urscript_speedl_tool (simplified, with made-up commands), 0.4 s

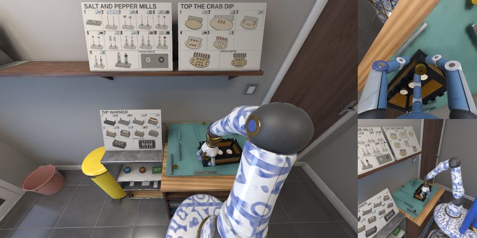R 169 646 384, 0 100 0, -27 0 96, 41, tips 0 -27 147, 24 14 146, -26 15 147. Base. Camera 754, 0 65 76, 100 0 0

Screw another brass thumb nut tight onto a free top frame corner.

speedl(in_tool([0.051, -0.030, 0.001, 0.00, 0.00, 0.00]), a=5)
rq_move(185)
set_thumb([0.000, 0.000, 0.000])
set_index([0.000, 0.000, 0.000])
set_middle([0.004, 0.000, -0.002])
set_base([0.000, 0.000, 0.000])
